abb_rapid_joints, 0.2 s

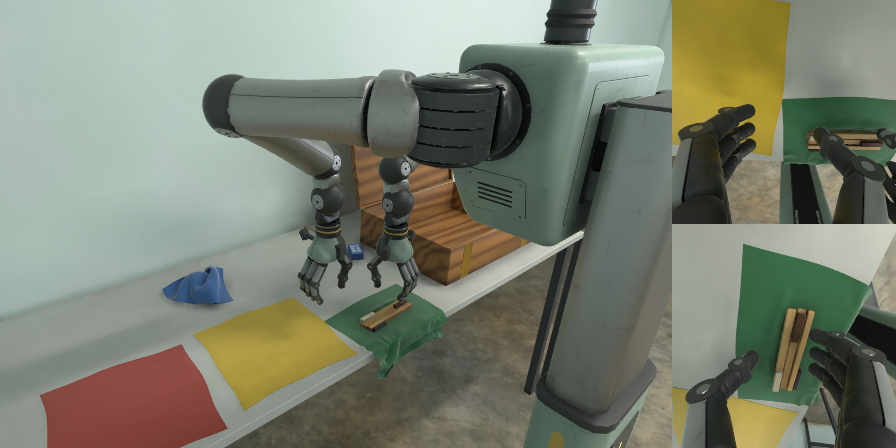R joints 84 11 -121 105 -60 -14 -17, 389 -33 69, 0 1 -100, -95 -31 0, 58, tips 0 -38 145, 23 36 146, 0 37 146, -23 36 147. L joints 91 27 -122 107 -59 -8 -103, 443 134 102, -1 0 -100, -1 -100 0, 67, tips 0 43 145, 23 -41 147, 0 -41 147, -23 -41 146. Torso joints 839. Base. Camera -280 719 684, 70 -59 -41, -64 -77 2
T_ROB_R: MoveAbsJ [84.0,11.4,-120.8,104.9,-59.9,-13.6,-16.5], vmax, fine, tool0;
T_ROB_R: g_MoveTo 57.5;
T_ROB_R: Set_thumb [0.0,-38.4,144.7];
T_ROB_R: Set_index [23.0,36.4,146.4];
T_ROB_R: Set_middle [0.0,36.9,146.5];
T_ROB_R: Set_ring [-23.0,36.3,146.6];
T_ROB_L: MoveAbsJ [90.6,27.0,-122.3,107.3,-59.0,-8.3,-102.6], vmax, fine, tool0;
T_ROB_L: g_MoveTo 66.9;
T_ROB_L: Set_thumb [0.0,43.2,144.8];
T_ROB_L: Set_index [23.0,-40.8,146.6];
T_ROB_L: Set_middle [0.0,-41.4,146.6];
T_ROB_L: Set_ring [-23.0,-40.7,146.2];
Set_torso [839.2];
Set_base [0.0,0.0,0.0];

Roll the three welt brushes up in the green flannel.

T_ROB_R: MoveAbsJ [85.5,12.0,-121.9,104.8,-58.7,-12.2,-25.8], vmax, fine, tool0;
T_ROB_R: g_MoveTo 61.0;
T_ROB_R: Set_thumb [0.0,-40.3,144.7];
T_ROB_R: Set_index [23.0,39.3,146.4];
T_ROB_R: Set_middle [0.0,38.7,146.5];
T_ROB_R: Set_ring [-23.0,39.2,146.6];
T_ROB_L: g_MoveTo 66.3;
T_ROB_L: Set_thumb [0.0,43.4,144.3];
T_ROB_L: Set_index [23.0,-40.8,146.7];
T_ROB_L: Set_middle [0.0,-41.3,146.2];
T_ROB_L: Set_ring [-23.0,-40.5,146.1];
Set_base [0.0,0.2,0.0];
